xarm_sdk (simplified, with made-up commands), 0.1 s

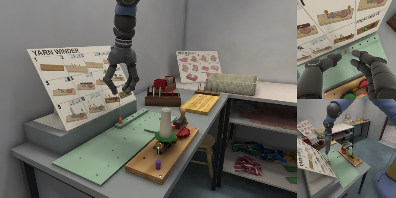R 731 -686 177, 19 -14 -97, -55 -84 1, 27, tips 0 -25 177, 15 24 178, -15 23 178. Base. Camera 320 -13 373, 38 -88 -29, -92 -39 0
arm.set_servo_cartesian([731.3, -685.9, 176.7, 179.3, -13.9, -33.1])
arm.set_gripper_position(148)
arm.move_thumb(0.0, -25.4, 176.5)
arm.move_index(15.2, 24.1, 178.0)
arm.move_middle(-15.2, 23.2, 177.6)
base.move(0.0, 0.0, 0.0)

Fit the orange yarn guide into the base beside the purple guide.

arm.set_servo_cartesian([732.1, -684.2, 172.6, 179.3, -13.9, -33.3])
arm.set_gripper_position(149)
arm.move_thumb(0.0, -25.6, 176.6)
arm.move_index(15.2, 24.8, 178.1)
arm.move_middle(-15.2, 22.7, 177.4)
